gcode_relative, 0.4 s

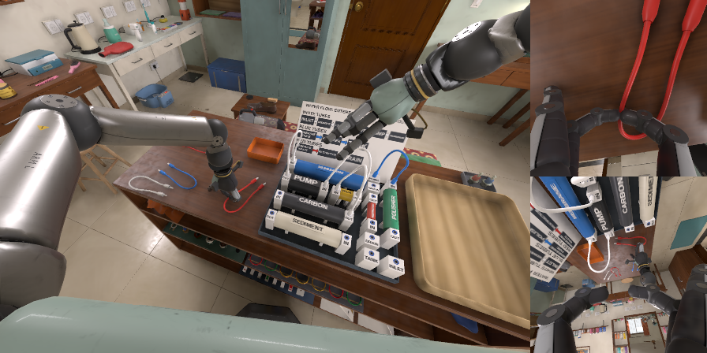R 542 -144 1181, 20 58 -79, -90 42 7, 25, tips 0 -22 129, 23 101 131, 0 20 130, -23 103 129. L 539 188 831, 0 1 -100, -54 -84 -1, 0, tips 0 11 130, 23 -87 141, 0 -5 131, -23 -88 141. Base. Head 6 50. Camera 132 7 1475, 63 6 -77, 10 -100 0

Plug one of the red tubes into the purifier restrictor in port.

T1 G91 G1 X0.0 Y0.0 Z0.0 A0.0 B0.0 C0.0 S24.5
T2 G91 G1 X0.2 Y1.0 Z57.7 A-2.4 B-2.2 C0.0 S0.0
